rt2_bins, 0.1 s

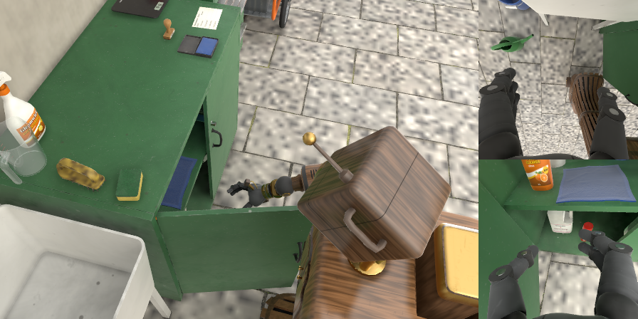R 425 -372 561, 81 19 -56, 20 -98 -5, 65, tips 0 -42 145, 23 41 147, 0 41 146, -23 101 131. L 435 369 933, 0 0 -100, 0 -100 0, 126, tips 0 76 145, 23 -74 147, 0 -74 147, -23 -74 147. Camera 256 346 1910, 12 -56 -82, -97 -24 2

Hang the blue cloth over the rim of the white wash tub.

0 142 119 129 126 140 124 122 128 128 128 128 128 128 128 128 128 128 128 128 128 128 128 128 128 128 0 128 128 128 128 128 128 128 128 128 128 128 128
